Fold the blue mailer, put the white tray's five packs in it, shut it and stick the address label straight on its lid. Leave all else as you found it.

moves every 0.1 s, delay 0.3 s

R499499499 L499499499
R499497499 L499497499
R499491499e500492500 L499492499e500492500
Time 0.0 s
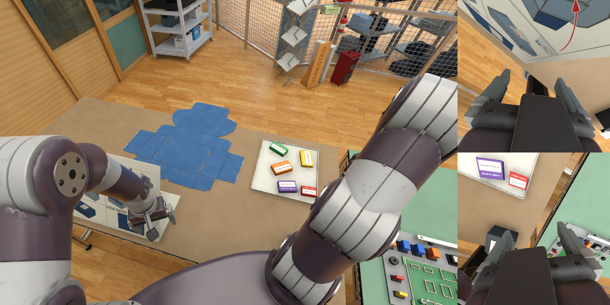C550 R597652338500600500596500529094e563547302 L442672316500600500596500529094e444553283

R499483499e500484500 L499485499e500484501
R499477499e500478499 L499478499e500478500
R499472498e498477498 L500473499e500475496
R499473498e498477498 L500474499e500476497
R500477499e500479500 L499478498e500478499
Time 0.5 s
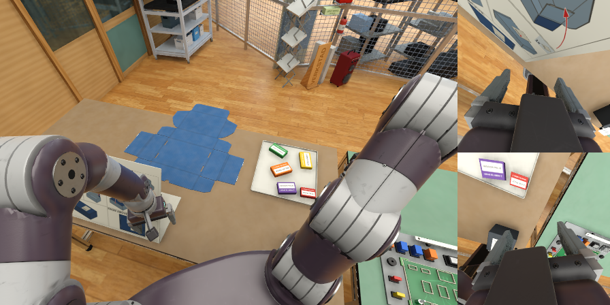C551 R596652339500600500596500529094e563547302 L442672316500600500596500529094e444552283

R499479499e500479501 L499478498e500479500
R499478499e500478500 L499478499e500479500
R499478499e500478500 L499479500e500479501
R499478499e500479500 L499478499e500479501
R499478499e500479500 L499478499e500479500
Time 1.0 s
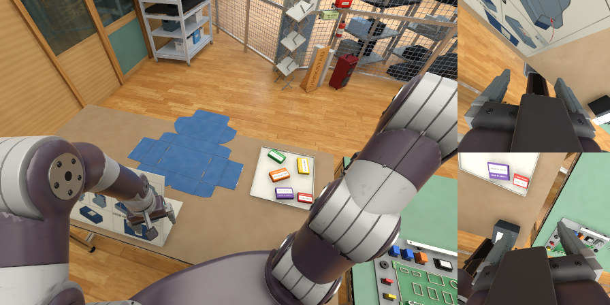C550 R596651338500600500596500529094e562547302 L442670315500600500596500529094e444552282

R499480499e501480501 L499481499e500480501
R499485499e503482503 L499486499e500484505
Le500491504
hold
hold
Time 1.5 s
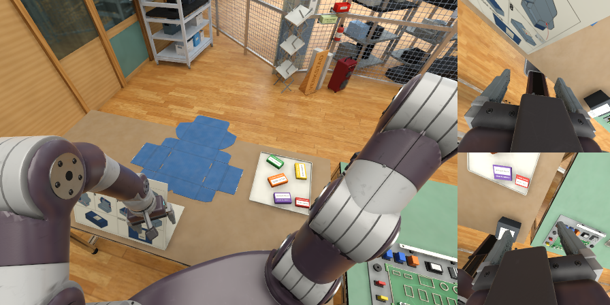C550 R596652339500600500596500529094e563547302 L442671316500600500596500529094e444552283

hold
hold
R478507511502500501497 L494488503501500500500
R456516524503500501500 L488476509502500501497
R444521530503500501500 L484471513503500501500
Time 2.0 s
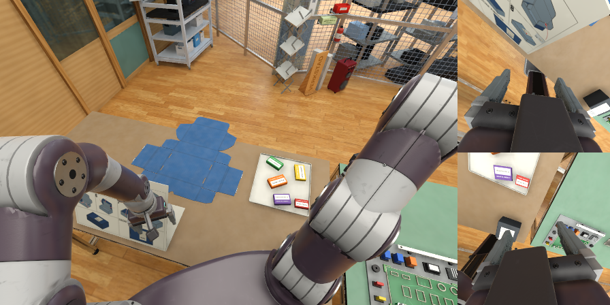C550 R596652339500600500596500529094e563547303 L442672316500600500596500529094e444553283

R442521530503500502495 L483473513503500501500
R444521530504500503500 L482475514503500501500
R445522529504500503497 L482476516503500501496
R445522530504500503500 L480480517503500502500
R444521530504500503500 L478484519504500502500
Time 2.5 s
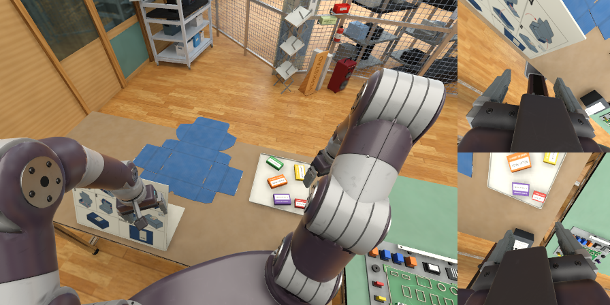C551 R571663353498600504596501529086e555551313 L435659322498600505596500529091e442547276

R444521530505500502500 L475488520504500502500
R444521530505500502495 L474492521504500502495
R444521529504500503500 L474495521505500502500
R444521529504500503497 L474497522505500503500
R445521530504500503500 L474498521505500503500
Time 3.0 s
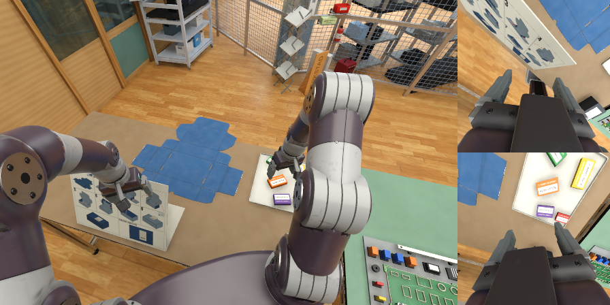C551 R543675369495599510596502529078e542559326 L423652332496599511596501529082e438546277

R445522530505500503500 L474498522505500502495
R445522530505500503500 L475498522505500502500
R445521530504500503495 L474498522505500503500
R444521530504500503500 L474498522506500503500
R448519528504500503500 L476498520505500502500
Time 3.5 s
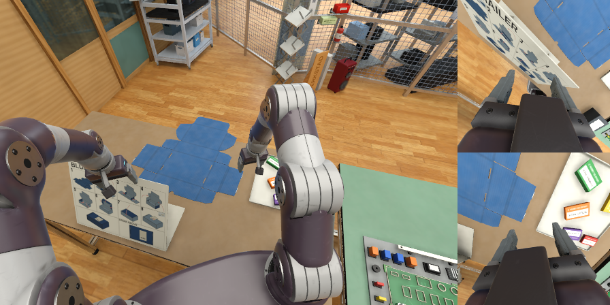C551 R515686384491598515596504528075e526573337 L410651344493598519596502529077e432550282

R466512517 L485499512503500501500
L495499504502500501497
L501498499501500501497
R502498499
hold
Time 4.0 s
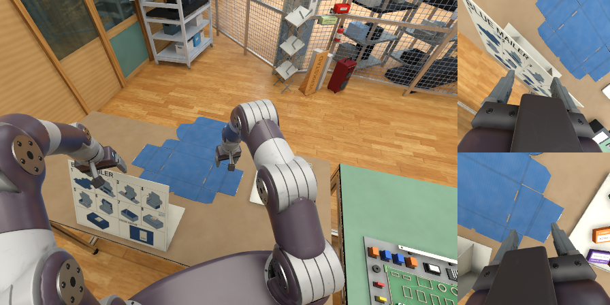C551 R495695395489598519596505528070e516585341 L401651352490596525596502529074e429553286

hold
hold
hold
hold
hold
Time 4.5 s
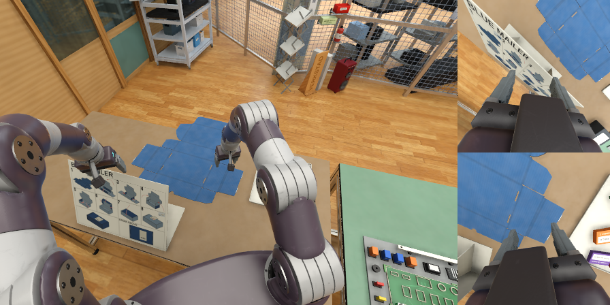C551 R495694395488597519596506529070e515585342 L401650353490596525596503529074e429553286

hold
R501498498 L501498498
R501498498 L502498498
hold
L501499498
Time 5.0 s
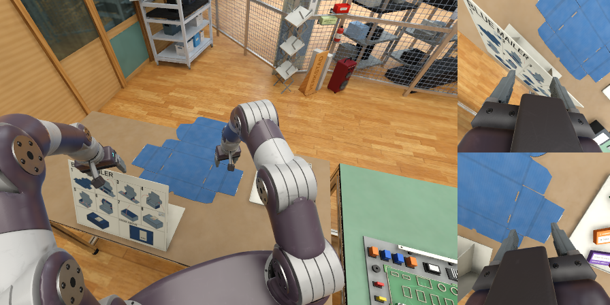C551 R495694395488597520596506529070e515585342 L401650352490596525596503529074e429553286

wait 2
B501502499
B504507493
B508515485
B513524477
B518532469
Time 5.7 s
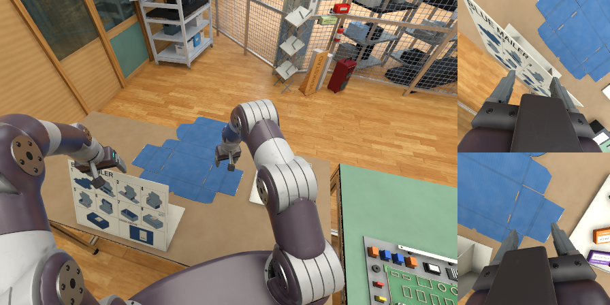C551 R495694395488597520596506529070e515585342 L401650352489596525596503529074e428553286

B522539462
B526545456
B530551450
B533556445
B535559441
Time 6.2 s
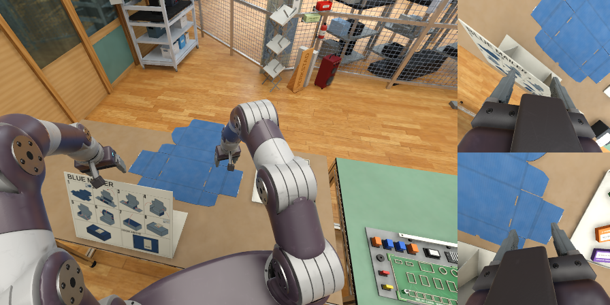C551 R495694395488597520596506529070e513585343 L401650352489596525596503529074e426553288

B536561439
B536562439
B536562439
B536560440
B534557444
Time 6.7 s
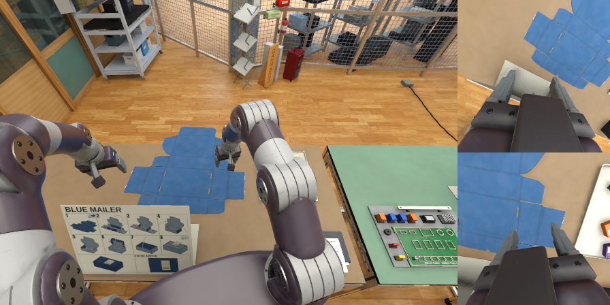C551 R495694395488597520596506529070e514585342 L401650352490596525596503529074e426553288

B532554447
B528549452
B524543458
B520536465
B516528472
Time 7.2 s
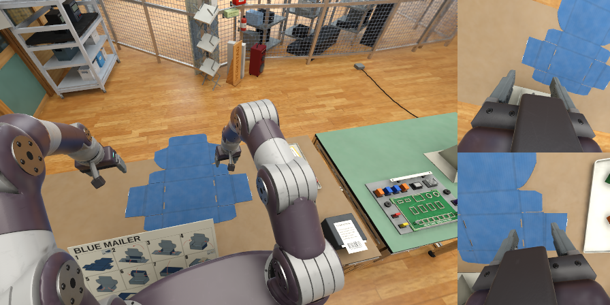C551 R496694395488597520596506529070e515585342 L402650352490596525596503529074e428553287

B511520480
B506512489
hold
hold
hold
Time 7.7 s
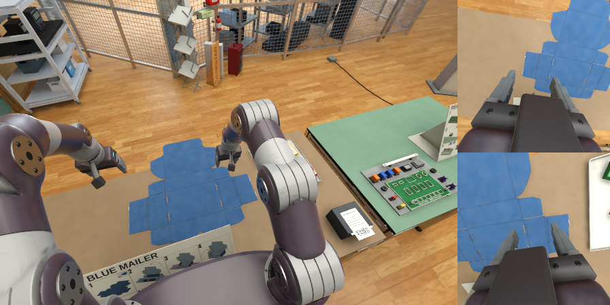C551 R496694395488597520596506529070e517585341 L402650352490596525596503529074e430552285

hold
hold
hold
hold
hold
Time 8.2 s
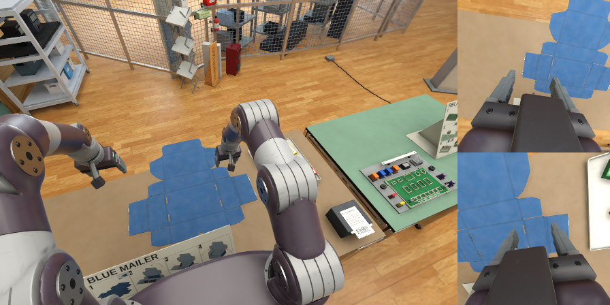C551 R495694395488597520596506529070e515585342 L401650352489596525596503529074e428553286

hold
R500506501 L504520507500500499500
R498514504 L506542515500500498500
R497519506 L507554520499500498500
R497518507 L507554521500500498500
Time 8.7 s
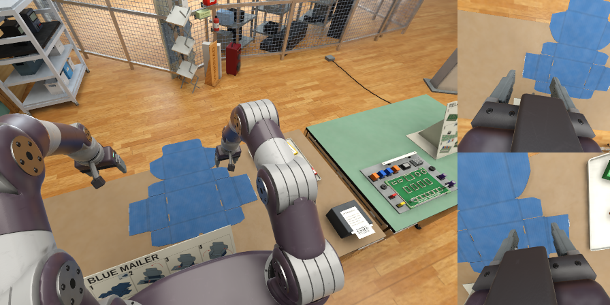C551 R495694395488597520596506529070e515586342 L401650352490596526596503529074e428554288

R498517505 L508553520500500498500
R499516503 L508551518501500498497
R499516503 L508551517501500498500
R499516504 L508552518501500498500
R498517505 L508553519500500498500
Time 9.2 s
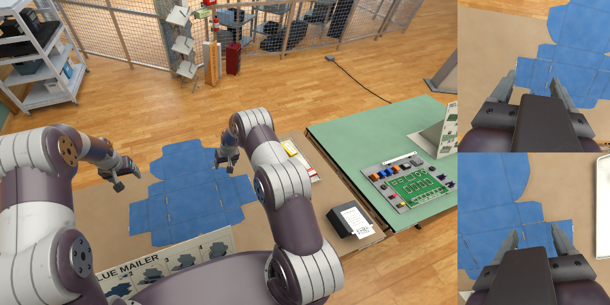C551 R494704398489597519596506529070e514595345 L405678363494597523596499529074e425574304

R498518506501499501500 L508553520500500498500
R498517505 L508552520501500498500
R498515504 L507548517501500498500
R499509502 L505530510
L502511503
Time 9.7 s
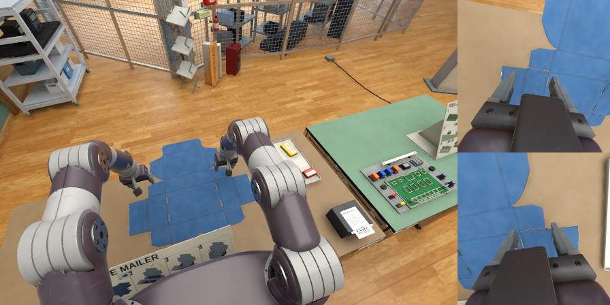C551 R493713401488597519595506529070e514606347 L409706373498597522596496529071e424600316

hold
hold
hold
hold
R499499500 L500500500
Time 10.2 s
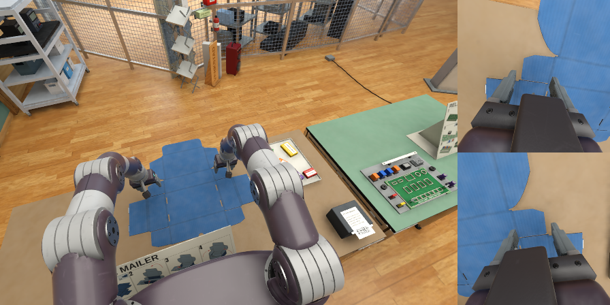C551 R492717402487597520595506529070e514609347 L410716377499597523595494529071e424609318

R499499500 L499500501
hold
hold
hold
R501508498 L501508498
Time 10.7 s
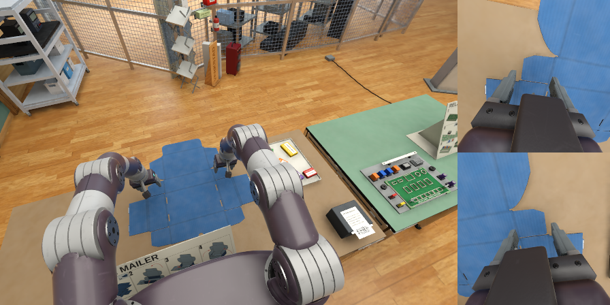C551 R492717403487597520595506529070e513609347 L410717378499597523595494529071e424610318

R501517497 L502518498
R501522496 L503524498
R500520498 L502523499
R501516498 L501518499
R501511498 L500512499
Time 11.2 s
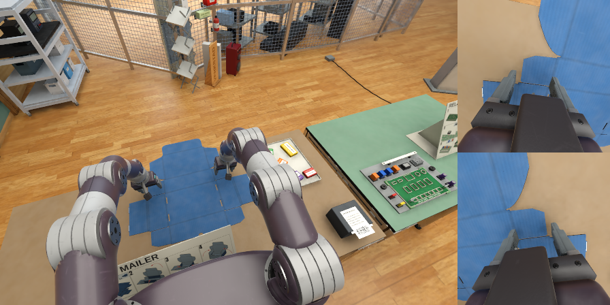C551 R492723402488597520595506529070e513614348 L410723377499597523595494529071e424615319

R501509498 L500507499
hold
hold
R497505497 L504504500
R493503496 L508502501
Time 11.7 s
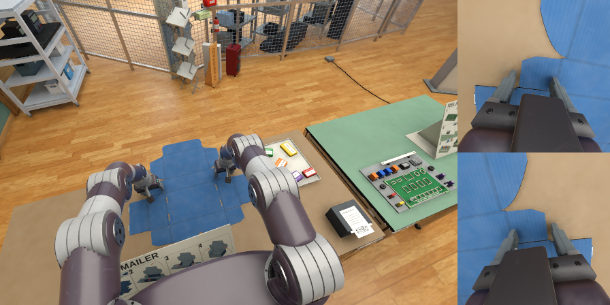C550 R492726404488597521595505530069e512619349 L410728379498597524596495529070e424621321

R490502495 L511501502
R489501495 L512501502501500498497
R492500496 L508499501
R494496496499500502494 L506496501501501498495
R493487496499500503500 L507486501
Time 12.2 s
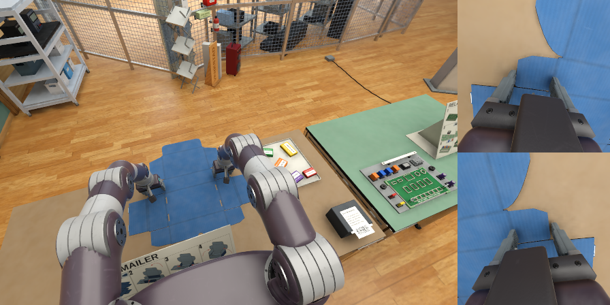C551 R490726402490597521596504529072e511618347 L412727379497597523595496530072e426620320

R491477496499500503494 L509476501501500497493
R488472495 L513472502501499496500
R483474494499500504493 L518475503501499496493
R480480493 L521480504500500496500
R477485492498501504489 L524486505500500496489
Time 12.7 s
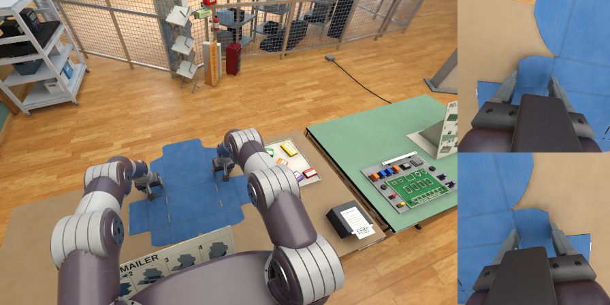C551 R489718401490597521595504530066e510610347 L413719379497597524596496529066e427612319

R474489491 L527490506
R472496491498500504488 L529496507500500495488
R470502490497500506500 L530502507501500493500
R471509490496500508489 L529509507502500491489
R474518491496500511500 L526518506503500488500
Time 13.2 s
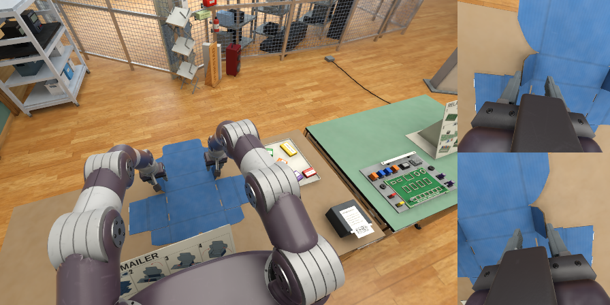C550 R478707400487597521595506529041e505602345 L424708384499597524596494529040e432604322

R480525492495500514491 L521524504503500486491
R487531495495500516500 L514530503504500484500
R490524498496500516495 L510523505506500484496
R495523496497500514500 L507523500505500487500
R501520496498500510500 L502520497504500491500
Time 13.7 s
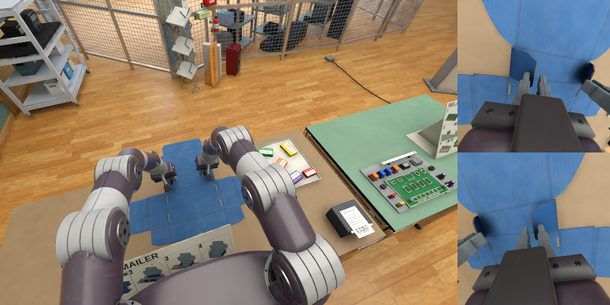C551 R467715394470594513592526528020e505610344 L436716385518594528592474528019e434612320

R512504500 L490505494502500495500
R521484505500500502505 L479484492501500498504
R529472508500500499500 L471472490499500501500
R533467508499499496510 L469467488496500503511
R536465507498499491500 L467465486493501506500
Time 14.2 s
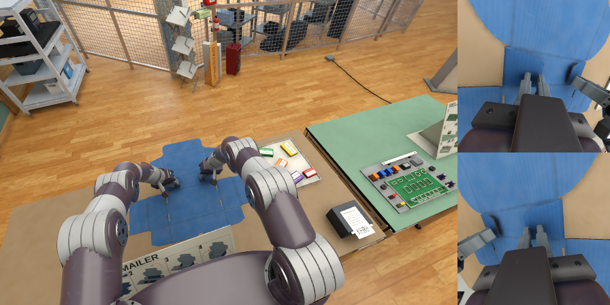C551 R469720395456589510588540527020e511617345 L433721384531589533588460526019e427620317

R539466505496499488510 L465465482491502508510
R545474497496498487500 L464474472490502509500
R549484488496498487508 L466485462489502509508
R551493480496498488500 L469494454490501508500
R551499476496499489508 L471499451491501507508
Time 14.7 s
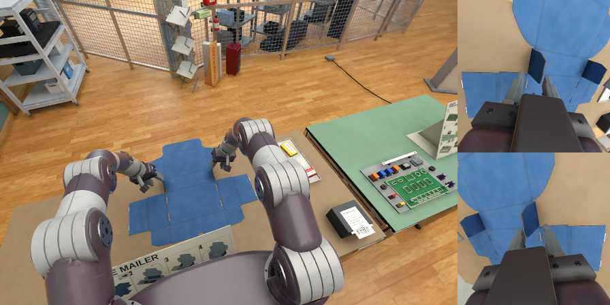C551 R489704398469595506592528527040e519601347 L416705376522595522592472528040e420602315

R551502474497499489500 L472502450491501507500
R549504475497499489504 L473505453491502507504
R539514479497499491500 L478514461493501506500
R528525484498499493500 L485525472495501505500
R515533491 L492533484
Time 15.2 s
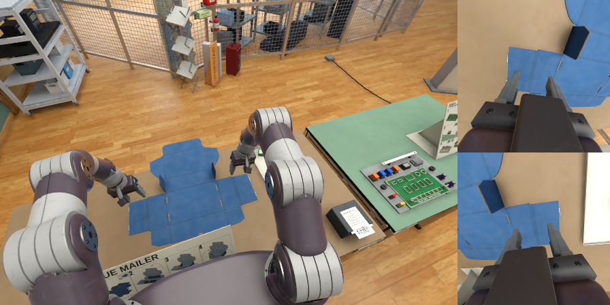C551 R515704387488599500595512528060e527592346 L400705353510599507595488529060e414594309

R506536496 L497536494498500501500
R502537498 L499537498
R501535498 L500535498
R501526498 L501526498
R500515498 L501515499
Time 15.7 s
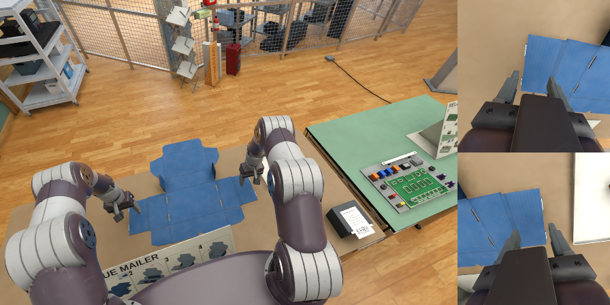C551 R522720383494600498595507529060e530604348 L396722345507600502595493529060e411606310

L500506499
R500505498
hold
R500505498
R500505498499500501500 L501504499
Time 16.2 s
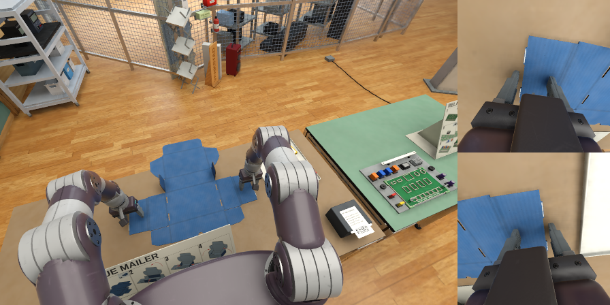C550 R522727384495600499595505529060e529611350 L395728346505600502595494529060e410613312

R496504498 L504503501
R493503498 L506502504500501499500
R490502498 L509502505
R489502497 L510501505
R492500498 L507500502
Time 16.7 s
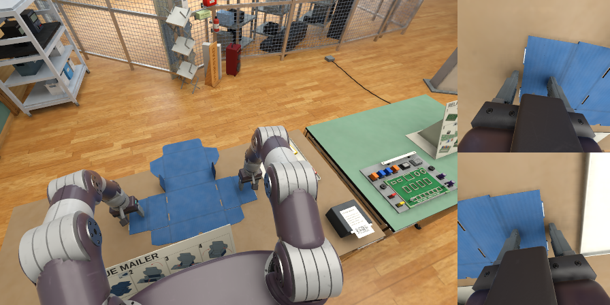C550 R521727384496600499596504529061e528611350 L396728347504600501596495529061e411613312

R494497498 L505496501
R493487497 L506486501
R492475495 L509476500
R488471493 L515471500
R483473492 L520473502
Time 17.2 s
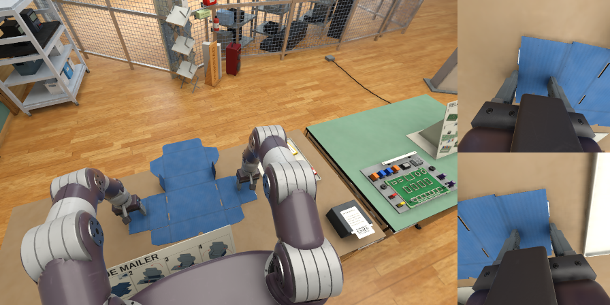C551 R519725383496600499596504529063e527609348 L398726347504600501596496529063e413610311

R478478491499500502500 L524478504
R474483490 L527484505
R471488489 L530489506
R471494489 L530494506
R480500492 L521500503
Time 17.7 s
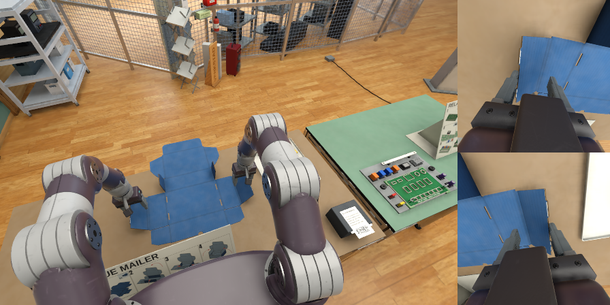C550 R512711382496600500596504529062e522596346 L405712350503600502596496529062e418598313

R490502493498500502504 L511502498499500497504
R500493484494500501500 L508493485495500496500
R506483470490500500500 L511483471492500495500
R508484455491500500503 L518484458492500496503
R507494445493499500505 L524495450493500497505
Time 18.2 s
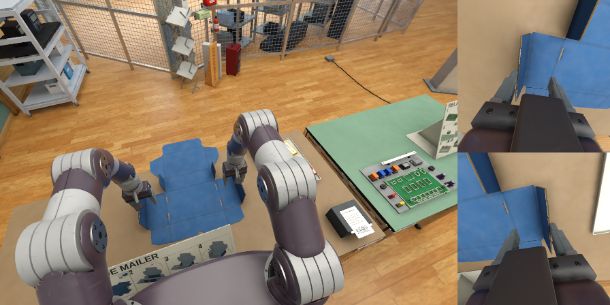C551 R505708377497600496596504529065e517592343 L414709350505600499596496529065e424594312

R505508445494499499500 L526508451495500497500
R504518454495500499500 L522518459496501498500
R502528472497500499500 L513528475497501499500
R501536487 L505536489498500499500
R501539496 L501539498
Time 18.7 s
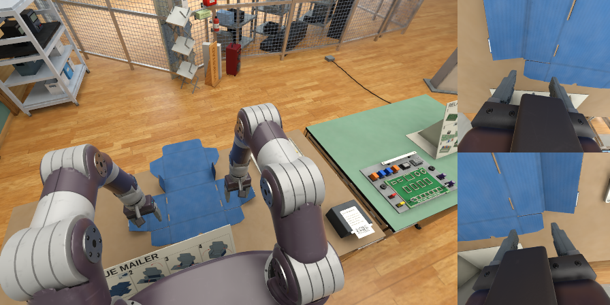C550 R507708354498599485596506529070e516587340 L424709329510599489596494529070e426588310

R501537498 L501536499
R501526498 L501526498
R501515498 L500515498
R500506499 L500506499
hold
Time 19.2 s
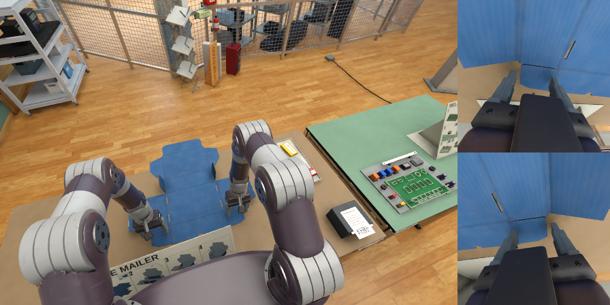C551 R508726349499599483596506529070e515603342 L426727325511598486596494529070e426604312

hold
R498503496 L504503498
R495502494 L507502497
R493502493 L509502498
R493502493 L510501498
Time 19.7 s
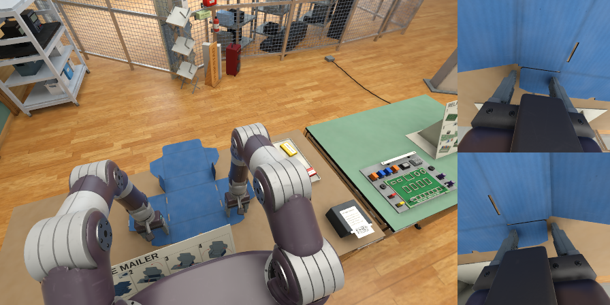C550 R507727351500599485596504529071e513604343 L426728327509599487596495529071e426605314

R495500496 L507500498
R498496497498500502495 L504496498500500498495
R497486497 L505486499
R495476497499500503494 L506476501500500497491
R490472496 L510472502
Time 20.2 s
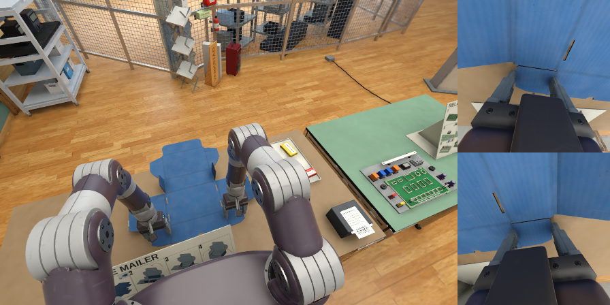C551 R506726348500599484596504529069e512603342 L428728325508599487596496529072e428604313

R485474495498499503494 L515474503501500497494
R481477494 L519477504501500497500
R477481493498499503489 L523481505500501496489
R475486492 L525486506
R474488493499500504490 L526489508500501496489
